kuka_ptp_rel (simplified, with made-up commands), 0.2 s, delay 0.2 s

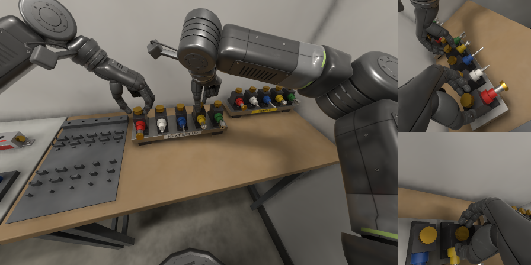R joints 127 30 -91 100 73 -102 95, 579 -134 107, 0 0 -100, 86 -50 0, 34, tips 12 22 124, 25 70 125, 7 72 125, -10 41 61, -21 40 55. L joints 111 27 -70 72 113 -85 -42, 580 62 107, 0 0 -100, 4 100 0, 33, tips 16 -23 125, 24 -71 125, 6 -71 125, -10 -40 66, -21 -39 59. Torso joints 119. Base. Head -15 31. Camera 219 -23 361, 66 -22 -72, -24 -97 7

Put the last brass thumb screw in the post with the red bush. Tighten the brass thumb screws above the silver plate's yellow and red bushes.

R: PTP_REL {A1 1.95, A2 2.08, A3 1.62, A4 1.17, A5 1.83, A6 -1.70, A7 -1.93}
R: GRIP(40.6)
R: SET_thumb({thumb_x 0.6, thumb_y -6.2, thumb_z -0.1})
R: SET_index({index_x -0.5, index_y 6.8, index_z 1.0})
R: SET_middle({middle_x -1.0, middle_y 6.2, middle_z -0.1})
R: SET_ring({ring_x 0.0, ring_y -0.1, ring_z 1.0})
L: PTP_REL {A1 1.61, A2 1.63, A3 1.27, A4 1.65, A5 0.96, A6 -1.85, A7 2.06}
L: GRIP(41.6)
L: SET_thumb({thumb_x -0.8, thumb_y 7.1, thumb_z 0.0})
L: SET_index({index_x 0.0, index_y -6.9, index_z 1.0})
L: SET_middle({middle_x 0.1, middle_y -6.3, middle_z 1.1})
